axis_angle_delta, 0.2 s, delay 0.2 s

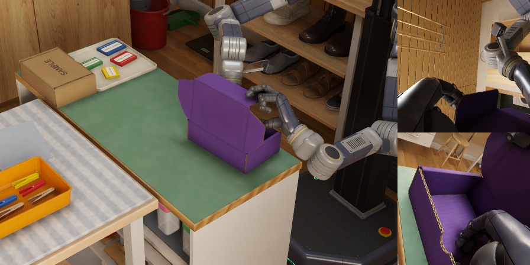R 539 29 858, 0 0 -100, 65 76 0, 21, tips 14 28 124, 24 64 126, 6 65 126, -10 40 66, -22 39 59. L 580 139 1027, 59 -80 -9, 50 46 -73, 38, tips 18 -25 123, 22 -79 126, 6 -77 125, -10 -40 65, -21 -39 59. Base. Camera 1479 1178 1954, -47 -65 -59, -82 57 1

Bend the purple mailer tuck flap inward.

right position: -0.1 -0.1 -1.4; rotation: 0.16 0.93 -0.34 0.3; gripper: 2.2; thumb: 0.6 0.0 0.1; index: 0.0 0.0 0.0; middle: 0.0 -0.1 0.0; ring: 0.0 0.0 0.0; little: 0.1 0.0 -0.1
left position: 0.1 0.9 -1.6; rotation: 0.74 -0.66 0.13 4.1; gripper: 0.2; thumb: -0.2 -2.2 -0.6; index: 0.0 1.3 -0.2; middle: 0.0 1.1 -0.3; ring: 0.0 0.0 -0.2; little: 0.1 -0.1 -0.4
base: 0.0 0.0 0.0
